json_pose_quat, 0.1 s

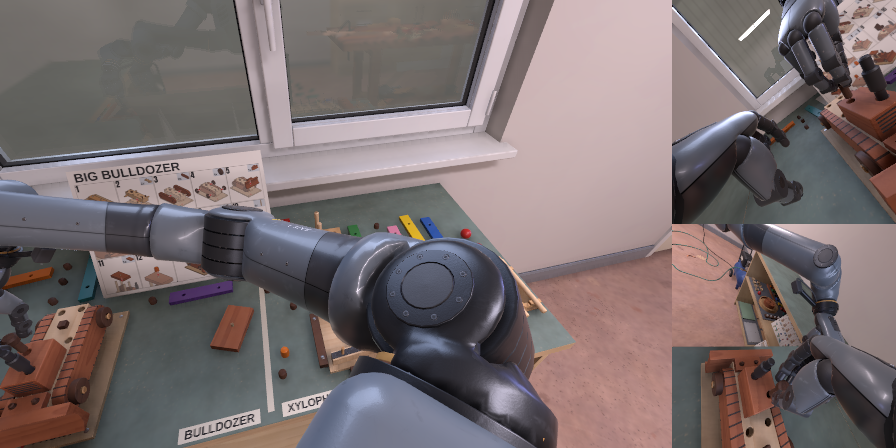R 669 -4 167, 1 1 -100, -1 100 1, 13, tips 17 31 124, 25 60 124, 6 62 125, -14 43 56. L 742 122 126, 24 -24 -94, -68 65 -34, 35, tips 17 -11 123, 27 -81 125, 6 -44 75, -13 -41 67. Base. Head -58 42. Camera 95 -71 637, 39 -63 -67, -85 -53 0
{"right": {"position": [0.669, -0.004, 0.167], "rotation": [0.007, -0.003, 1.000, 0.005], "gripper": 0.013, "thumb": [0.017, 0.031, 0.124], "index": [0.025, 0.060, 0.124], "middle": [0.006, 0.062, 0.125], "ring": [-0.014, 0.043, 0.056]}, "left": {"position": [0.742, 0.122, 0.126], "rotation": [0.065, -0.389, 0.905, -0.158], "gripper": 0.035, "thumb": [0.017, -0.011, 0.123], "index": [0.027, -0.081, 0.125], "middle": [0.006, -0.044, 0.075], "ring": [-0.013, -0.041, 0.067]}, "base": [0.000, 0.000, 0.000], "head": [-1.011, 0.732]}

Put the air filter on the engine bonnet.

{"right": {"position": [0.669, -0.003, 0.162], "rotation": [0.010, -0.003, 1.000, 0.000], "gripper": 0.000, "thumb": [0.017, 0.045, 0.120], "index": [0.025, 0.056, 0.123], "middle": [0.006, 0.050, 0.119], "ring": [-0.013, 0.043, 0.056]}, "left": {"position": [0.742, 0.123, 0.126], "thumb": [0.017, -0.010, 0.123], "index": [0.026, -0.080, 0.125], "middle": [0.006, -0.043, 0.075]}}
